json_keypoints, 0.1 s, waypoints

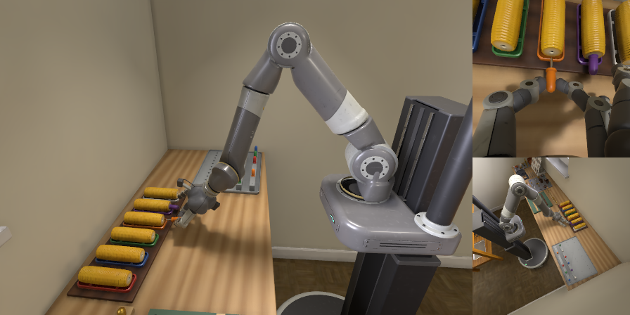R 645 -59 54, 64 -11 -76, -6 -99 10, 11, tips 0 -19 176, 30 100 175, 0 16 178, -30 94 176. Base. Camera 413 692 660, 4 -90 -43, -100 -4 1
{"arm": {"points": [567.6, -45.2, 144.7, 645.5, -43.4, 52.2, 643.7, -74.4, 55.3], "thumb": [0.0, -19.0, 175.5], "index": [30.3, 99.7, 174.6], "middle": [0.0, 15.5, 177.8], "ring": [-30.3, 94.5, 176.1]}, "base": [0.0, 0.0, 0.000]}

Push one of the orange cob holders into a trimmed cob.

{"arm": {"points": [582.0, -45.5, 136.9, 662.0, -49.9, 47.1, 660.8, -69.8, 49.2], "thumb": [0.0, -11.0, 172.3], "index": [30.3, 99.3, 174.8], "middle": [0.0, 1.0, 171.7], "ring": [-30.3, 94.5, 176.0]}, "base": [0.0, 0.0, 0.001]}
